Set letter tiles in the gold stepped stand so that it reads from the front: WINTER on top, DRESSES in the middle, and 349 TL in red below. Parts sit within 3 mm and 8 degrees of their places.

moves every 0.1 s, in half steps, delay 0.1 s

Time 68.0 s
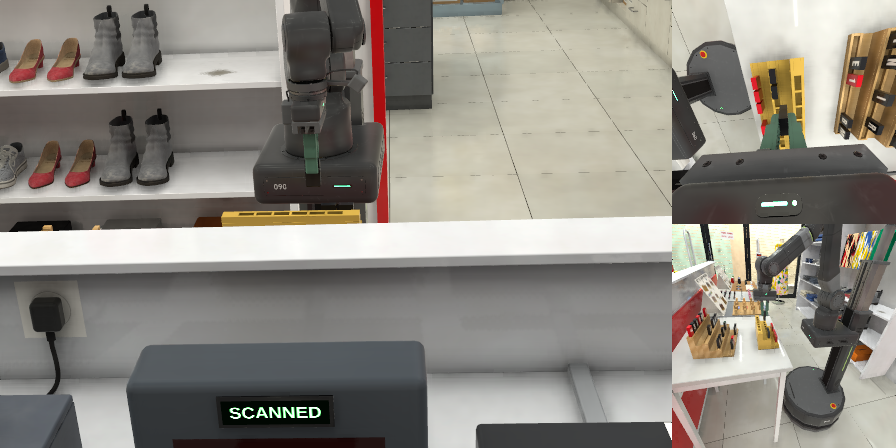C523 R478641647500600500491500400011e485515711

R494564516
R498558506
R500544502
R500530502
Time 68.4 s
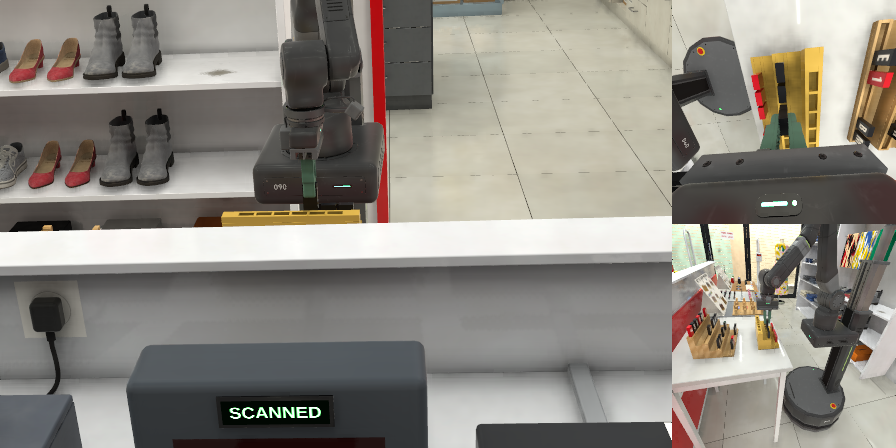C523 R476653650500600500491500400011e485518703

R500514502
hold
hold
R500506502
R500514500
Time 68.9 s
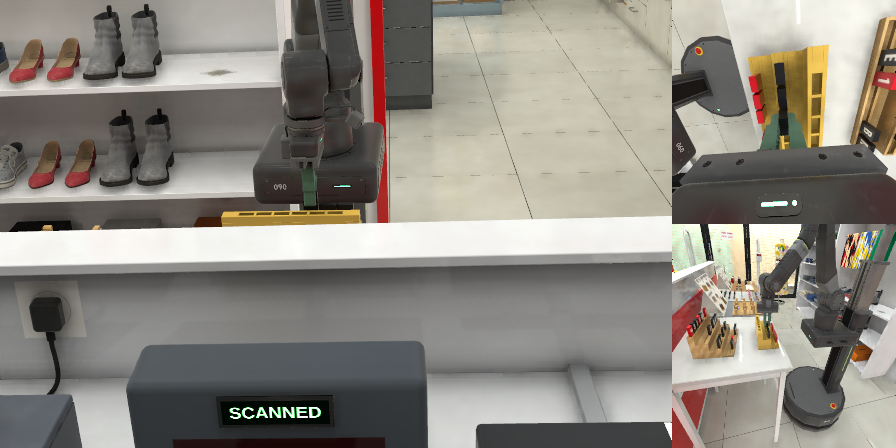C523 R476656650500600500491500400011e486520700

R500518500
R500516500
R500516502
R500516502
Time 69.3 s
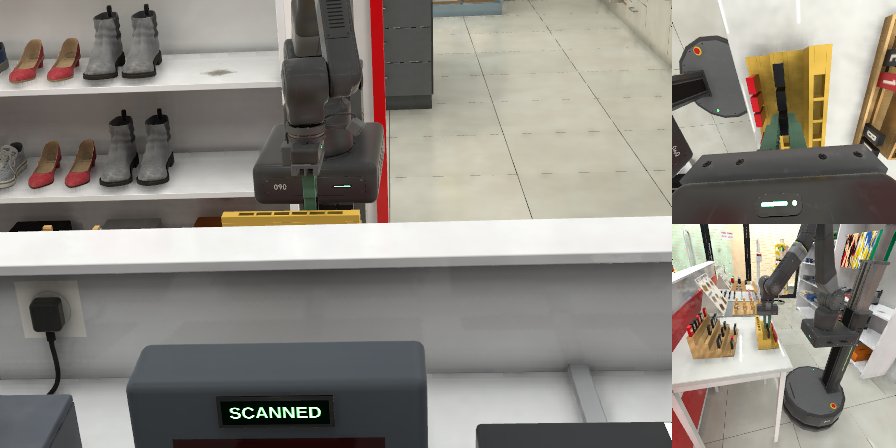C523 R477660650500600500491500400011e486522696

R500510502
hold
R498500502
hold
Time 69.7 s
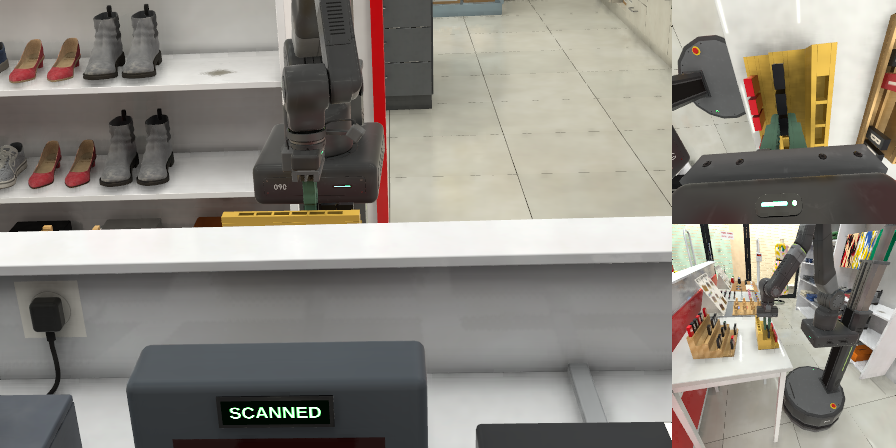C523 R477662650500600500491500400011e487523694

hold
hold
R500500502500500500515
hold
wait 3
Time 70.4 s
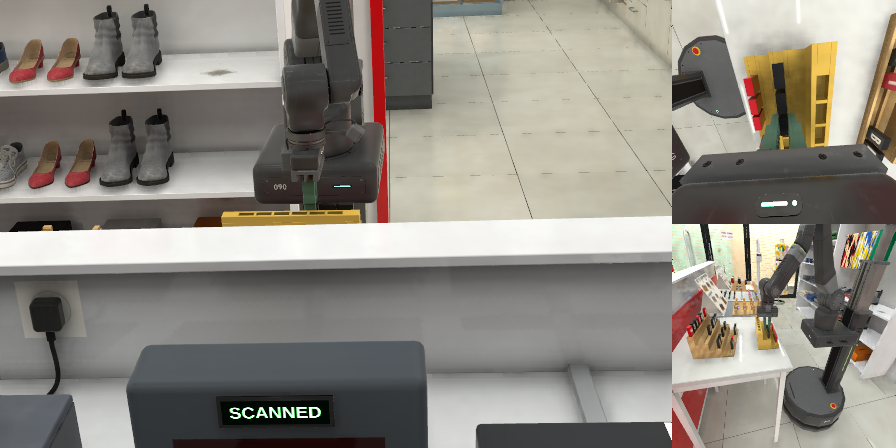C523 R476662650500600500491500400012e487523694

hold
R500488502
R500470500
R500444500
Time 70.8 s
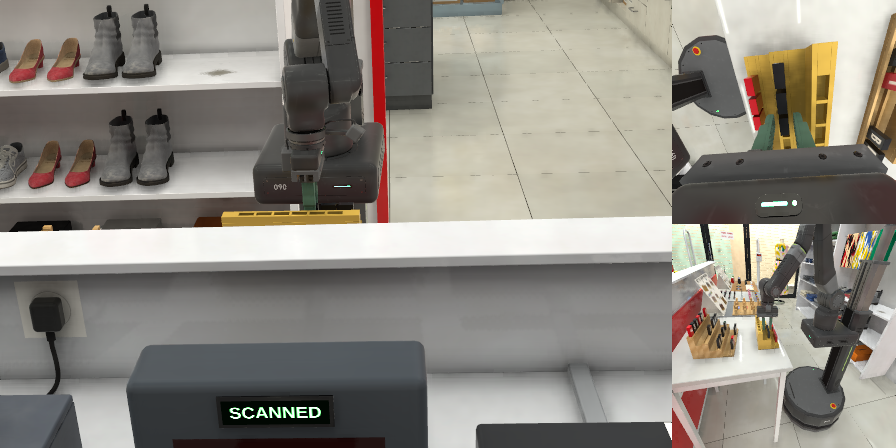C523 R476662650500600500491500400026e487522695

R500418498
R500402494
R500396486
R503400468
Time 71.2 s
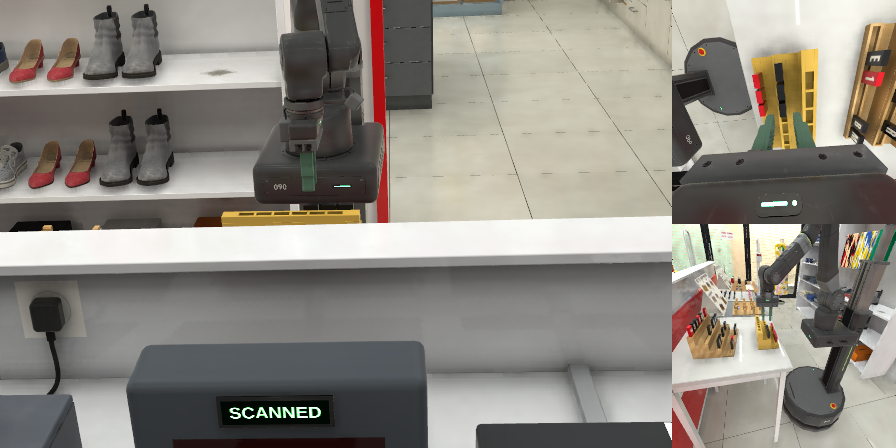C523 R477646649500600500491500400026e485516708

R505412446500502500500
R506432424
R508454408
R510476398500502500500
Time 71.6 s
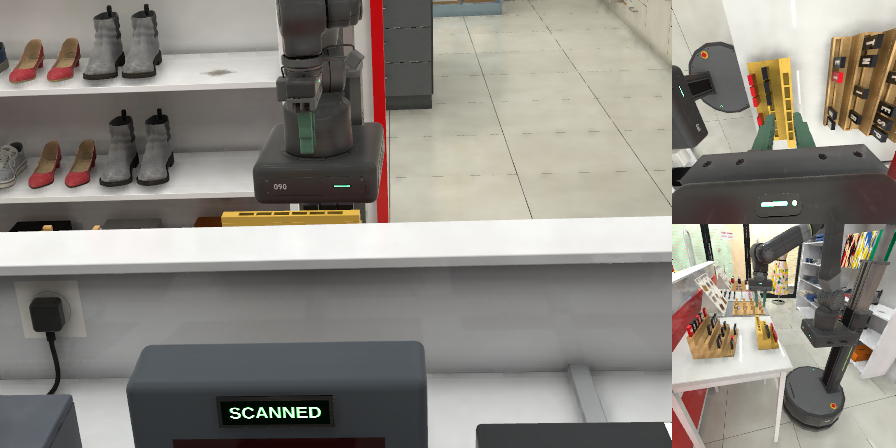C523 R477627638500600500490500401026e484515714

R510490394
R508500394
R508506394
R510512394500502500500
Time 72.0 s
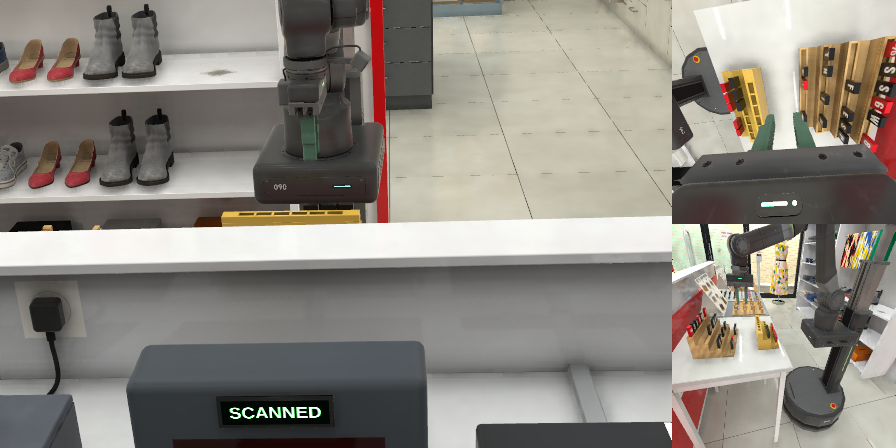C523 R479623616500600500489500401026e485521697

R510514394
R510518396498502500500
R510518398
R510520398
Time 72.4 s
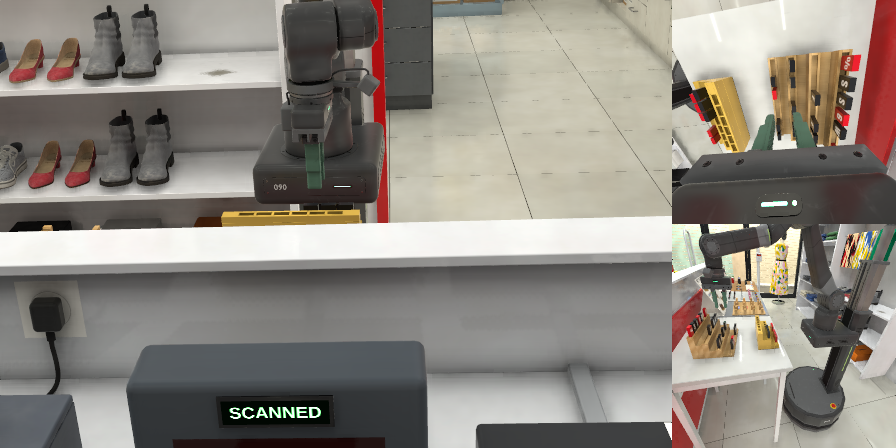C523 R481627592500600501488501401026e487533678

R508524396
R508528406498502500500
R508530422
R505530448
